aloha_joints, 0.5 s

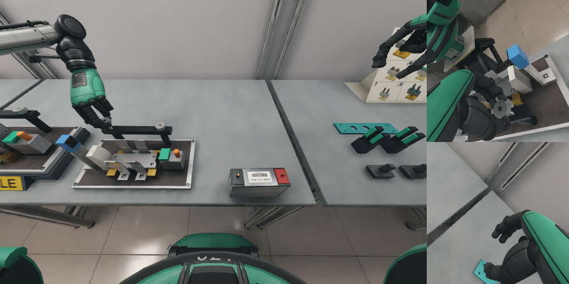R joints 146 84 -117 96 96 -75 2, 497 -439 274, -1 -1 -100, 98 18 -1, 42, tips 15 18 124, 24 76 126, 6 75 125, -10 40 66, -22 39 59. L joints 115 52 -115 74 130 -114 -145, 448 326 137, -4 -10 -99, 97 23 -6, 20, tips 15 -25 124, 24 -62 125, 5 -59 124, -10 -43 56, -22 -42 51. Torso joints 242. Base. Head 0 45. Camera 136 0 436, 61 0 -79, 0 -100 0
[2.009, 0.908, -2.003, 1.295, 2.273, -1.997, -2.529, 0.21, 0.015, -0.025, 0.124, 0.024, -0.062, 0.125, 0.005, -0.059, 0.124, -0.010, -0.043, 0.056, -0.022, -0.042, 0.051, 2.556, 1.460, -2.034, 1.678, 1.671, -1.312, 0.039, 0.44, 0.015, 0.018, 0.124, 0.024, 0.076, 0.126, 0.006, 0.075, 0.125, -0.010, 0.040, 0.066, -0.022, 0.039, 0.059, 0.242, 0.000, 0.000, 0.000, 0.001, 0.780]

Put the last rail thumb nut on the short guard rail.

[2.019, 0.901, -2.042, 1.294, 2.282, -1.974, -2.548, 0.05, 0.017, -0.043, 0.119, 0.023, -0.055, 0.123, 0.005, -0.052, 0.122, -0.010, -0.043, 0.056, -0.021, -0.042, 0.051, 2.555, 1.461, -2.034, 1.679, 1.670, -1.311, 0.040, 0.44, 0.015, 0.018, 0.124, 0.024, 0.076, 0.126, 0.006, 0.076, 0.125, -0.010, 0.040, 0.066, -0.021, 0.039, 0.059, 0.242, 0.000, 0.000, 0.000, 0.002, 0.780]
